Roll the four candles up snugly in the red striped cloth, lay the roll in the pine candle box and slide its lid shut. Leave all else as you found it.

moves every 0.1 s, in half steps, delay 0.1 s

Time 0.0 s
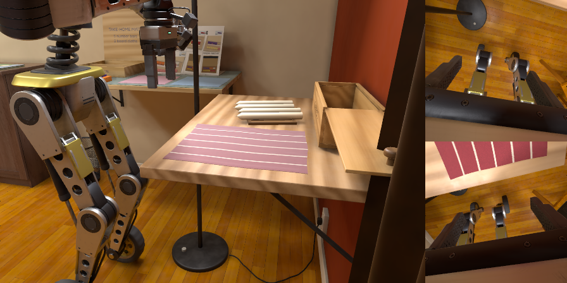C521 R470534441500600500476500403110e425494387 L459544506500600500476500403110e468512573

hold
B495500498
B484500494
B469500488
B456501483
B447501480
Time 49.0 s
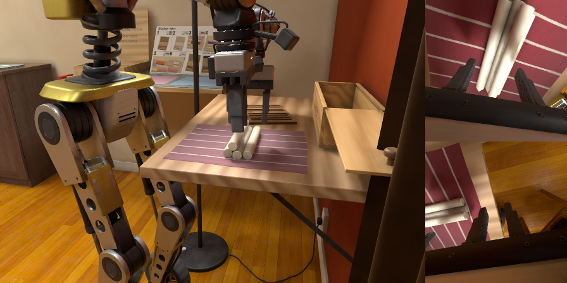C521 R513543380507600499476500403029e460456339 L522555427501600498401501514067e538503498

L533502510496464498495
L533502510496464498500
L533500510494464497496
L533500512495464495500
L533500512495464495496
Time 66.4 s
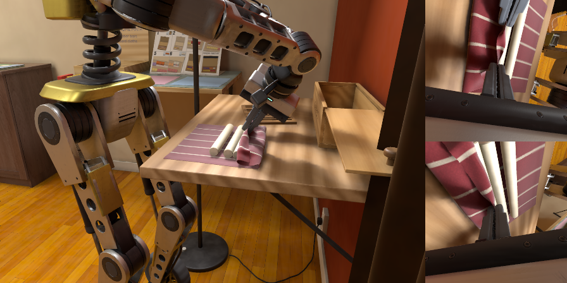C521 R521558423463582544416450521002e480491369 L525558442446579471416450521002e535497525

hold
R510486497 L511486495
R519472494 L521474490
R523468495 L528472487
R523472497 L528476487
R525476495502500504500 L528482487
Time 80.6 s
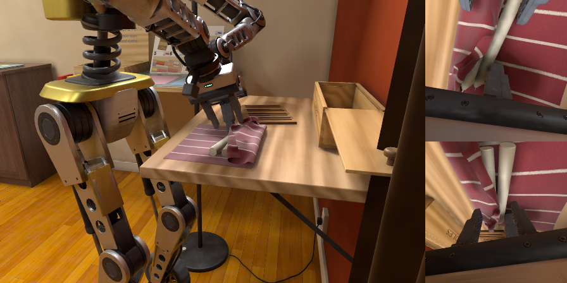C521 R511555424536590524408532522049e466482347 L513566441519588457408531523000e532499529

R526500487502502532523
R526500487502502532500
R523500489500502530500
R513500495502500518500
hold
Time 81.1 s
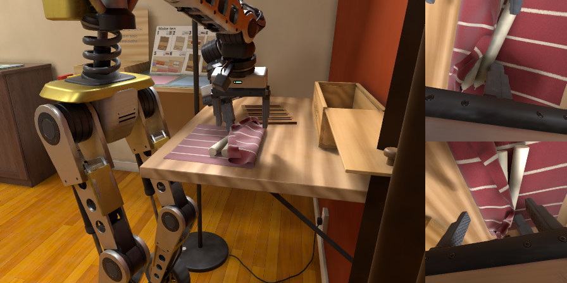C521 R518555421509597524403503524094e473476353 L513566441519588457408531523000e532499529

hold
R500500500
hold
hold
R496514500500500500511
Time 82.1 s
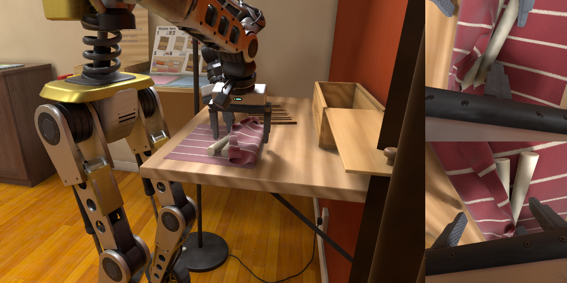C521 R517565421506597525403500524105e474482354 L513566441519588457408531523000e532499529

hold
R498502500500500500497
R498500502
R498500500500500500497
R500500500
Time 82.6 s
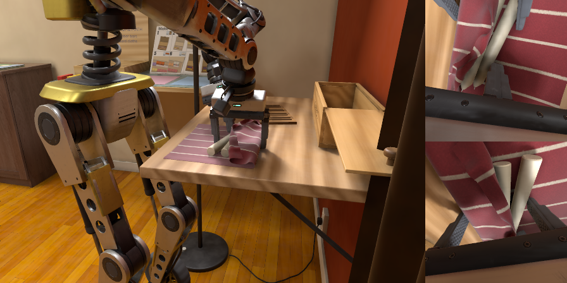C521 R517567421506597525403500524096e473484355 L513566441519588457408531523000e532499529

R502500500500500500497
R502500500
R502500498500500500497
R502500498
R504500498500500500497
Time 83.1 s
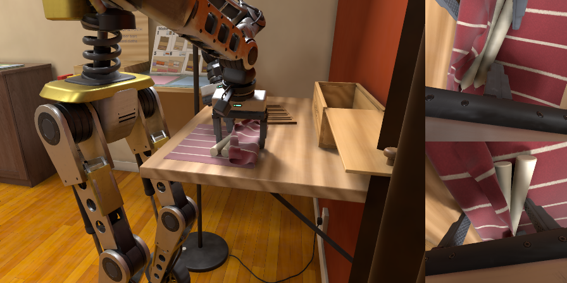C521 R517567421506597525403500524090e473484355 L513566441519588457408531523000e532499529

hold
R502500500500500500497
R502500500
R504500500500500500497
hold
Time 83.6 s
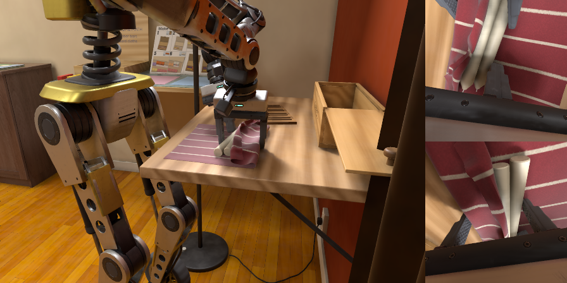C521 R518567421506597525403500524081e474484355 L513566441519588457408531523000e532499529

R502500498500500500497
R502500498
R504500498500500500497
hold
R502500500500500500497
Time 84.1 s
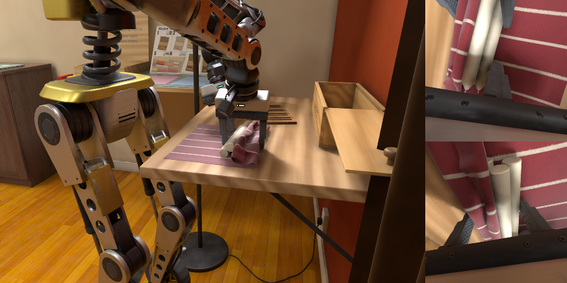C521 R519567421506597525403500523076e474484356 L513566441519588457408531523000e532499529

hold
R500500500500500500497
hold
R500500500500500500497
hold
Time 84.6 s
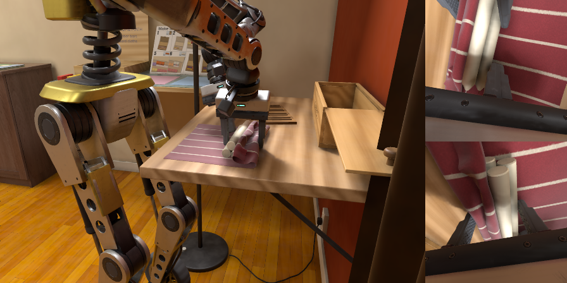C521 R519567421506597525403500523067e474484356 L513566441519588457408531523000e532499529

R500500500500500500497
hold
hold
hold
L496480504
L491462505500500504510
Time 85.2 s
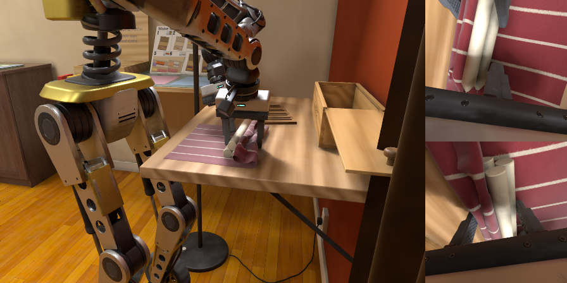C521 R519567421506597525403500524064e474484356 L513566441519588457408531523000e532499529

L496456504499500510508
L504460500500502516512
L510466497502502520500
L517472494503502525512
L521482492505500529500e516460498
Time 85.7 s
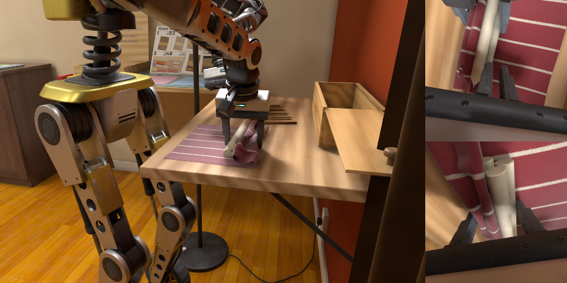C521 R519567421506597525403500524064e474484356 L513556442509590457405520523012e534492532

L525490493506500533509
L527496493508500535500
L529498493510500535507
L529496493508500535500
L527496493508500533504
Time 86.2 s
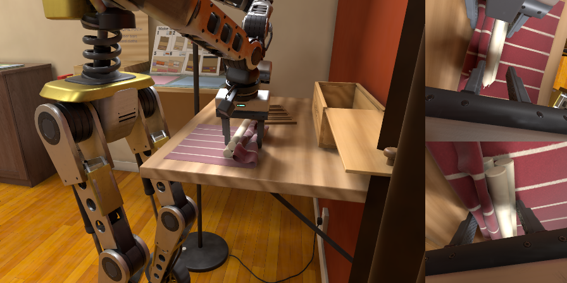C521 R519567421506597525403500524064e474484356 L520553440481591463403490524036e538484530

L523502493508500533500
L519508494508500535500
L514514498510500535500
L512514497508500531500
L506510497504500519500
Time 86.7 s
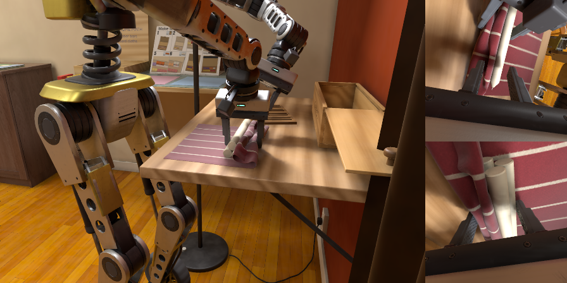C521 R519567421506597525403500524064e474484356 L527554439453583470412458522040e540487523

L500504500501500506500
hold
L500500500
hold
L500508500
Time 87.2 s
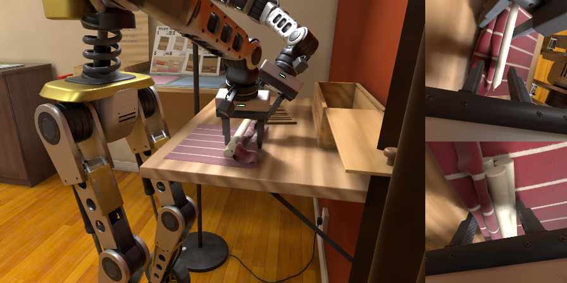C521 R519567421506597525403500523064e474484356 L527555438446579471416450521040e541488520

L500516502500500500497
L500516502500500500497
L498512502
L496508502
L496506502500500500493
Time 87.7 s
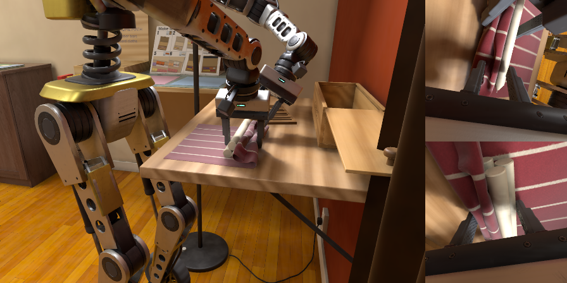C521 R519567421506597525403500523064e474484356 L527559439446579471416450521037e540490520

L494504501
L494502501500500500492
L496500502
L498498502500500500491
L498498502
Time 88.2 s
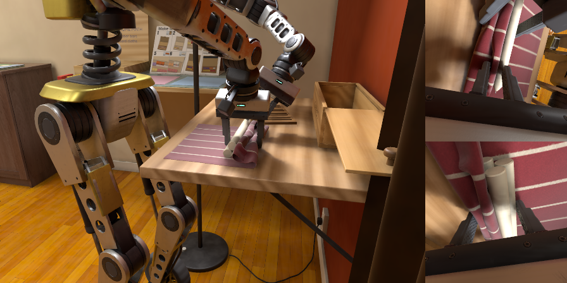C521 R519567421506597525403500523064e474484356 L526559439446579471416450521013e540490520

L498496500
hold
hold
L500500500500500500487
hold
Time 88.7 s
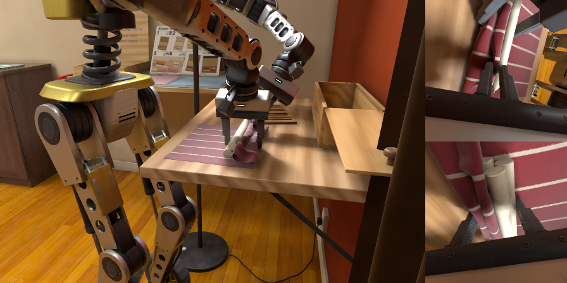C521 R519567421506597525403500523064e474484356 L525559439446579471416450521013e540490521

hold
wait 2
L508486499
L517472496
L521468492
L521470490e509486489
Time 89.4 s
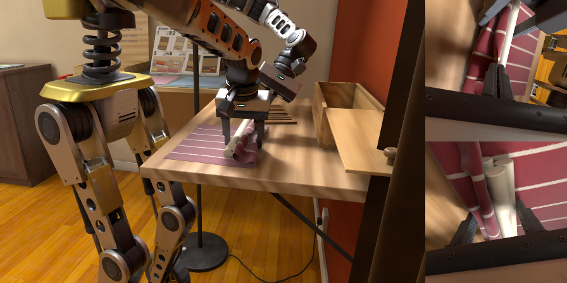C521 R519567421506597525403500523064e474484356 L527556439446579471416450521002e540489521

L521470488e509486489
R502500500500500500508 L520472488e507490489
R502500498 L513482493e505492493
R502500498500500500510
R502498500
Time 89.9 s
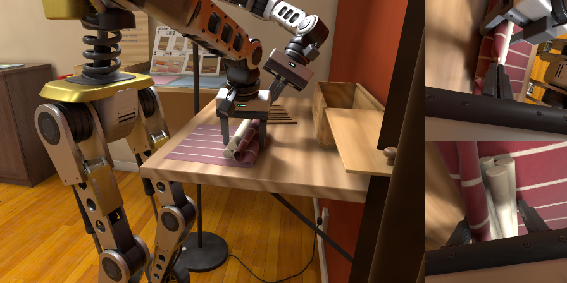C521 R519567421506597525403500523072e474484356 L532548436446579471416450521002e542486519

R502492500
R503480494502500502500
R501468490505500507500
R501462488507500509500
R502466486507500513492
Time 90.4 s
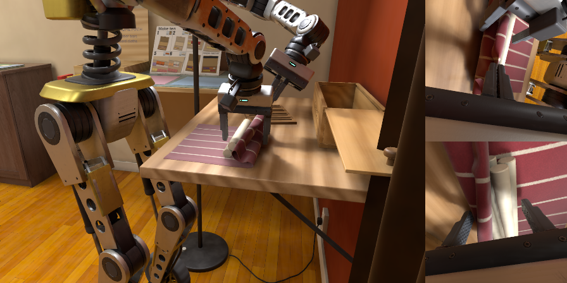C521 R520564420505596526403498524082e473482355 L532548436446579471416450521002e542485519

R502476482508502519500
R504486480511502527491
R507492479512502532500
R506492481514500534491
R507492479514500536500
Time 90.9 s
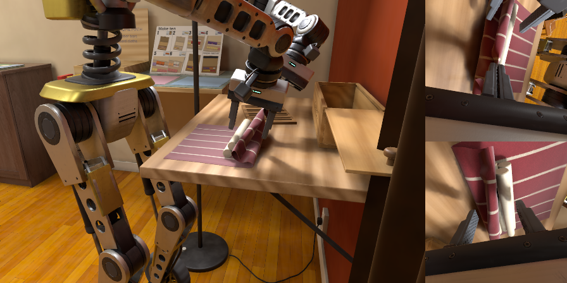C521 R521557415485592535406476524065e474482355 L532548436446579471416450521002e542485519

R506494481512502534500
R503494488508502519500
R500498496503500506500
hold
hold
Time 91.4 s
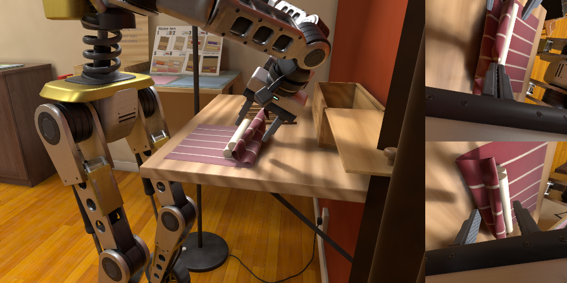C521 R522555411465583544414453521056e477486362 L532548436446579471416450521002e542485519

hold
R497508494500500502490
R493514489
R491514493500500502500
R492510499500500502497
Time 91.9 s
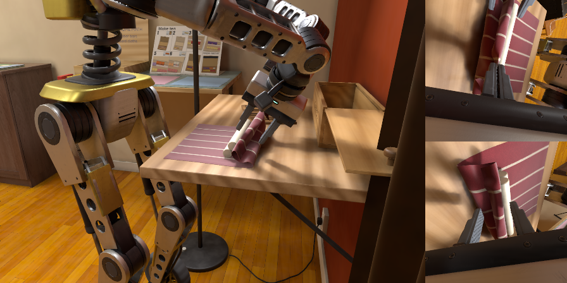C521 R521557409464582544415452521046e477487362 L532548436446579471416450521002e542485519

R494506503
R494504503500500500490
R494500499
R496496500500500500490
R502494500
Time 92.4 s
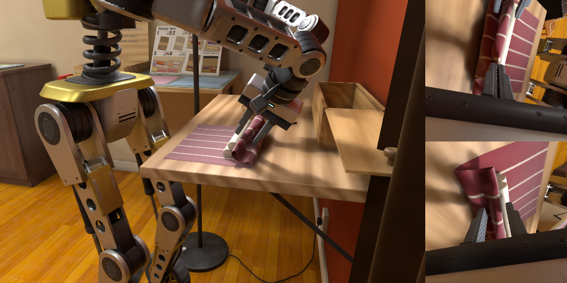C521 R519558410464582544415452521023e476487361 L532548436446579471416450521002e542485519

R504496500500500500490
R504496498
R504496498
hold
hold
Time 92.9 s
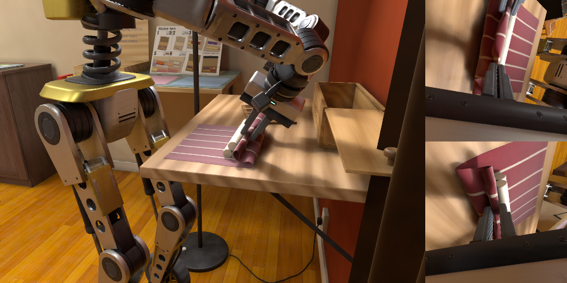C521 R520557409464582544415452521013e477487361 L532548436446579471416450521002e542485519

R500500500500500500494
R500500500500500500494
R500500500500500500495
hold
hold
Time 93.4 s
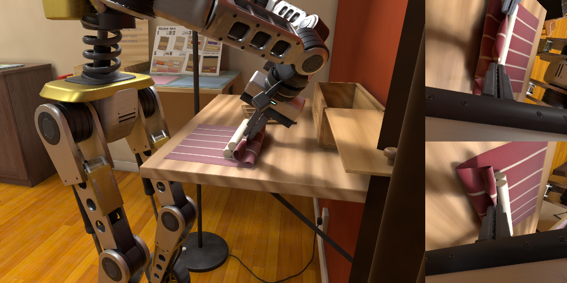C521 R520557410464582544415452521002e477487361 L532548436446579471416450521002e542485519

hold
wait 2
R508490499494496501500
R514478498488494503500
R517474496485492504500 L500500500
R515476494487492505500
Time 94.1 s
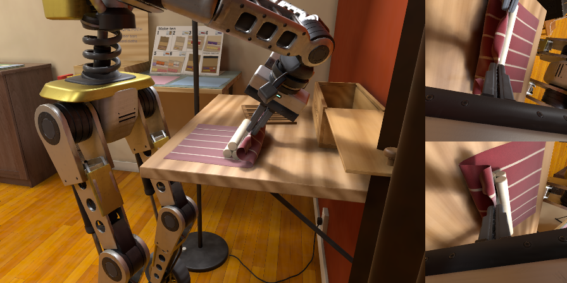C521 R522554409462584538415452521002e479485363 L532548436446579471416450521002e542485519

R513474493487492505500
R511476495489494505500
R508484497494496503500
hold
hold
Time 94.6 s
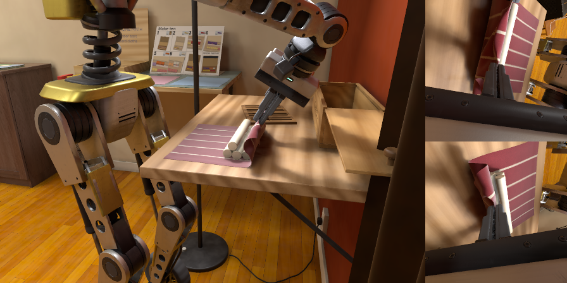C521 R525548408457586528416450521002e484480370 L532548436446579471416450521002e542485519

hold
hold
hold
R496496502499500494500 L496494502499500492500
R490490501496500483500 L490488503498500484500
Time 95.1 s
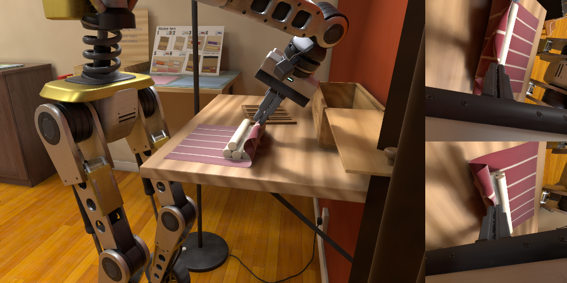C521 R525548408457586528415451521002e484480370 L532548436446579471416451521002e542485519

R480486502493500473500 L479486506495500473500
R473488503492500465500e464462431 L473488509494502465500
R469496506490500463500e463462439 L469496510495502461500
R465504508490500463500 L467506510494502463500
R465512508492500463500 L467512508492500463500
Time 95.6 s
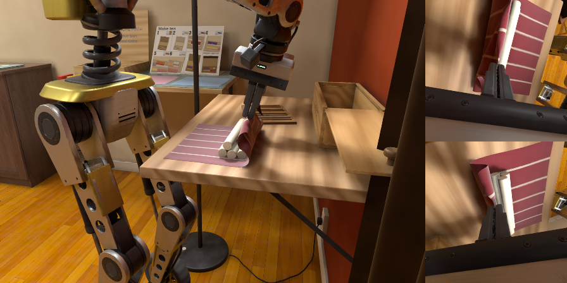C521 R519546409484596521405479523002e476472355 L526546438471590468405478523002e541481526

R469516508492500463500 L469516506493500461500
R469520508490500463500 L471522507495500461500
R471522507490500465500 L473524507494500463500
R477522505492500467500 L479522506494500465500
R483520506493500471500 L483520504496500469500
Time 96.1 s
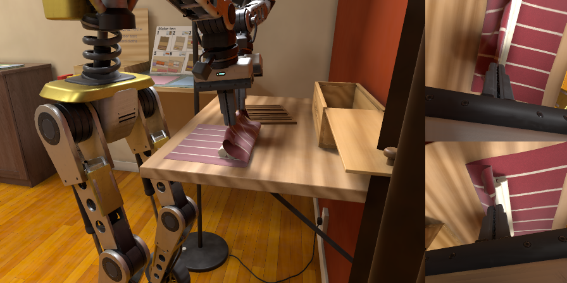C521 R510551411518598513404515524002e468469346 L517551440503593462404513524002e539485528

R487518505495500477500 L488516503497500475500
R490514503496500483500 L492512501496500481500
R494508501497500490500 L496508502497500490500
R498502500
hold
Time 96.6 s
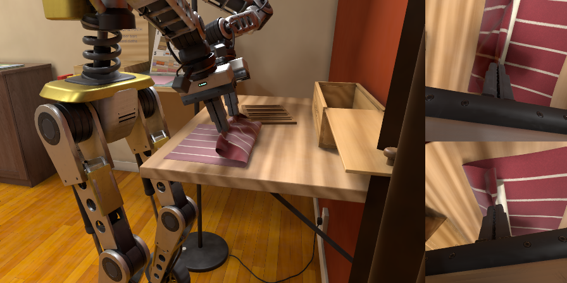C521 R507555412533594509408531523002e466474345 L515555441519590460407530523002e537492526

hold
hold
R500508500497500490500 L498508500497498490500
R498516500496500481500 L496516502496498481500
R496520502496500481500 L494518501496500481500
R496516500496500485500 L496516502496500485500
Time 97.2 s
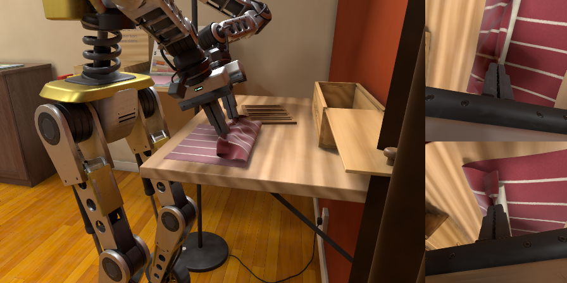C521 R507557412541591508411539522002e465477345 L514557441527587458410538522002e536495525

R494512501497500492500 L494514501497500492500
R490510503500500498510 L490510503500500496510
R488510503 L488508503500500500500e501504494
R486510502502500504510 L486508502500500504510
R483508504501500506500e504496502 L485510504501500506500
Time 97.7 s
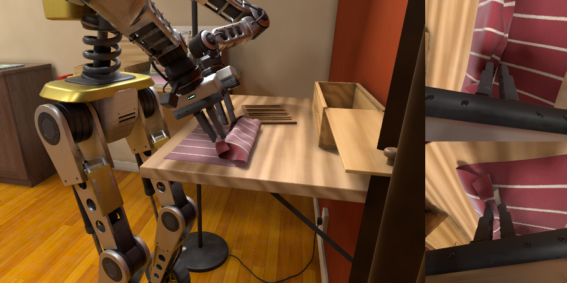C521 R505560412546589507412543521022e463482345 L512560442531585457412543521022e534499524

R481508506501500508500 L481508506503500508500
R477504505503500510500 L479504508503500510500
R473500503504500515500 L477500509504500515500
R474488499504500519500 L476488513504500519500
R476476499504500519500 L478476514504502519500
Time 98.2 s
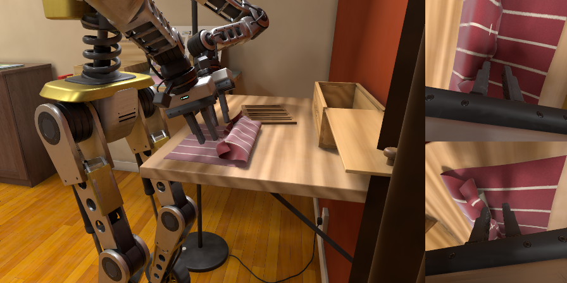C521 R498561413536593509408533523022e463481344 L506561444522589459408533522022e534499524

R486480498503500512500 L487482509503502512500
R494494499
L500500500
hold
R498500498500498500500 L500500502502496500500
R495500493500484504500 L499500508505484507500
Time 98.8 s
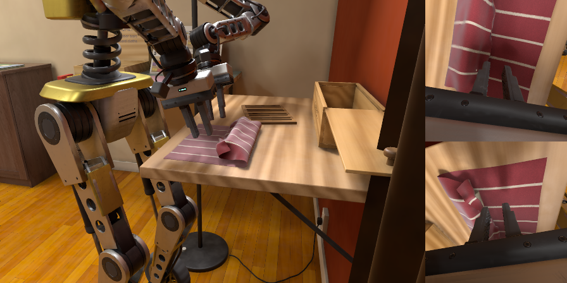C521 R496558413529595510406526523022e464477343 L504558445515591460406526523022e534496526

R489498487499470506503 L496498514509472511503
R486498482499464506500 L496498518509466513500
R484498484499462508500e497458492 L496498520509466513500
R484498484497462508500e502460498 L496498520511466513500
R486498484497462508500e495472493 L494498519511466513500
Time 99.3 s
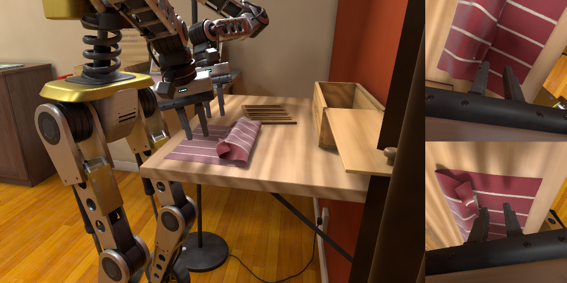C521 R493558410521596516402521498025e462470341 L503558449515594470401516501025e534498525

R484498482499462508500e489484493 L494498517511466511500
R484498484499462508503e483496488 L494500517511464511503
R483500488499462508500 L494500517509464513500
R485500492499462508500 L492500515509466513500
R486502496497462506500e502500500 L490500513511466513500
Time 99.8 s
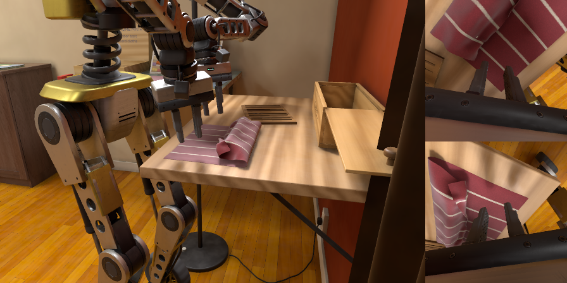C521 R489557406509598520407515467028e459465339 L501557453511598483404506473028e533500524

R484504498497462506500e500514500 L491502509511466513500e501508490
R482506502499462508500 L489504507511466513500e499508490
R485506506499462508500 L486506502509466513500e497510488
R485508506497462508500 L484506502509466513500
R485506506497462508500 L484506500511466513500
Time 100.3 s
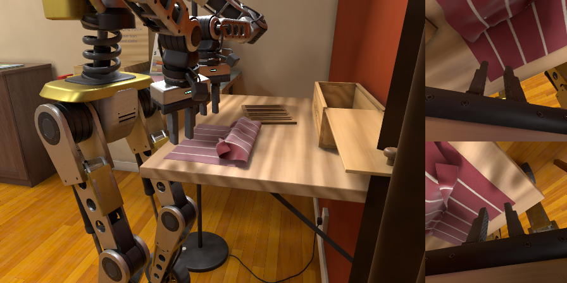C521 R484558406494598519426508433028e462466340 L498558456502600495420498441028e532503522

R485506508497464508500 L484506498511466513500
R485508508499464506500 L484506500511466513500
R485508508499462506500 L484506500509464513500
R483506506497462508500 L484506498509464513500
R485506506497462508500 L484508498511466513500
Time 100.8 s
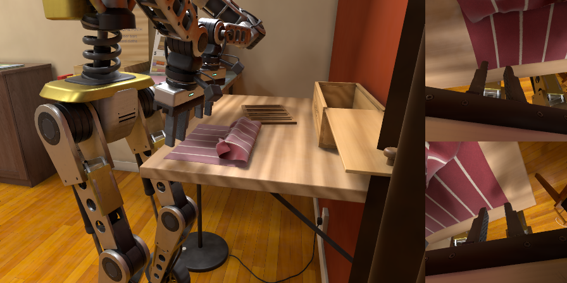C521 R481560408483598513451503413028e468466345 L494559456491600503441496419028e530507520

R485506504499466508500 L484506498511466513500
R492504503500480504500 L482506498509466513500
L484504498509468511500
R500500500500498500500 L490504499505480507500
hold
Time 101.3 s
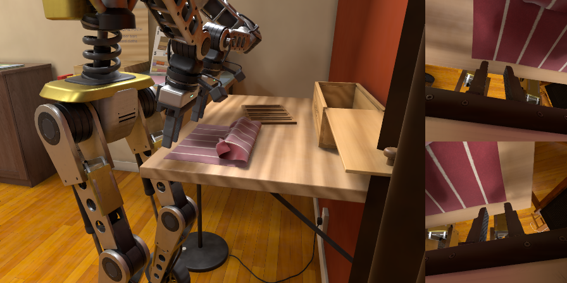C521 R477561409475597506476500403028e472467349 L490561456477597506471499404028e528511520

hold
hold
R499520506 L502518502
R501536510 L504536502
R501534506 L502534502
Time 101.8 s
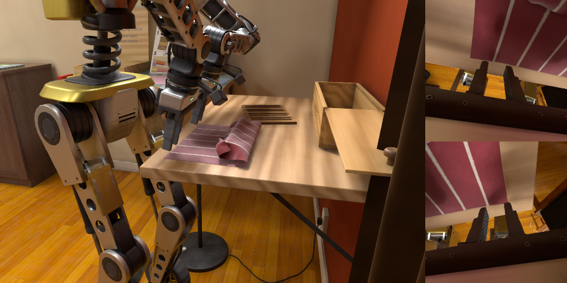C521 R477564410475597506477500403028e472468350 L489564456475597506476500403028e527511520

R500520502 L500520500
R498510500 L500508500
R500506500
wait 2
R500504504 L500504498
R501504506500500500492 L499504494500500500492
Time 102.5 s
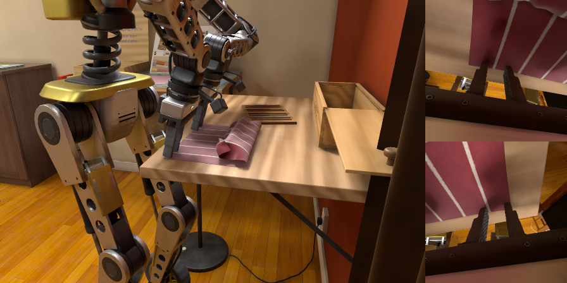C521 R477567410475597506477500403028e473472351 L489567456475597506476500403028e526512521

R501504508 L497504492
R501504508500502500490 L497504492500500500490
R503504510500502500490 L499504490
R503504508502500500495 L499504490500500502494
R501504506502500500495 L499504492500500502494
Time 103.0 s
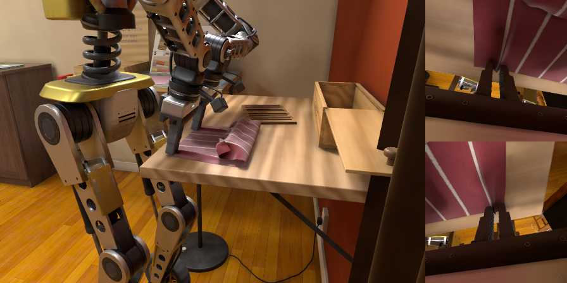C521 R478567412475597506476499403010e474472353 L489567454475597506476500403013e526513519

R502504504500500500500 L498504496500500500495
hold
L500504498
hold
hold
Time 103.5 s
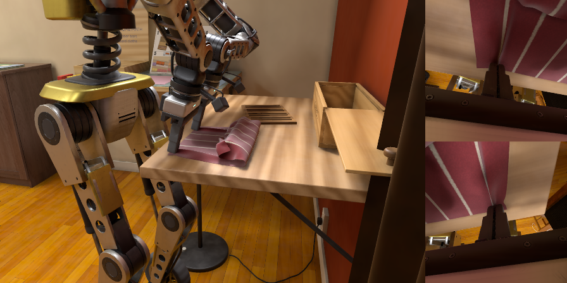C521 R478567413475597506476500403002e475473353 L489567453475597506476500403002e526513518

R502490500e504486502 L502490498
R504472500500500502500 L504474496
R514454498503500508500 L515454496501500508500
R525444495504500517500 L523444493504500517500
R535442492505500523500 L531442490505500523500
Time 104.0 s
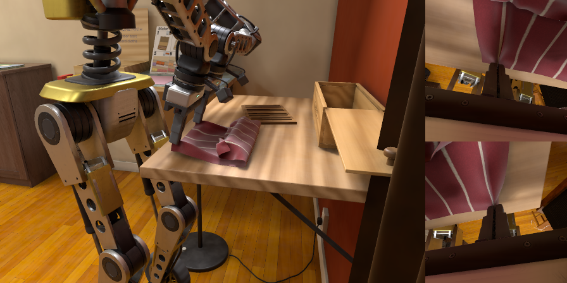C521 R480560413471595507476500403002e475469353 L491560452471595507476499403002e528512517

R539444491505500525500 L537446490507500525500
R546452489507500525500 L546454489507500525500
R552462488507500525500 L552462486507500525500
R558474487505500525500 L556472484505500525500
R562482485505500525500 L558484485505500525500
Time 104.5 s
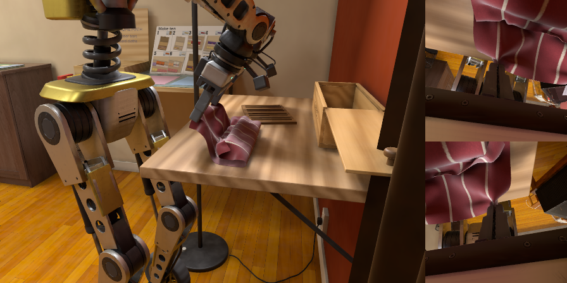C521 R493547410450586512476500403002e476467355 L503547449450585512476500403002e533506515

R562496485505500525500 L560496487507500523500e517484472
R560508485505500523500 L560506485507500523500e522478466
R554518486506500521500 L552516486506500521500e516486466
R544524489504500517500 L542522489504500517500e510492467
R527528491502500514500 L529526493503500512500e507492473
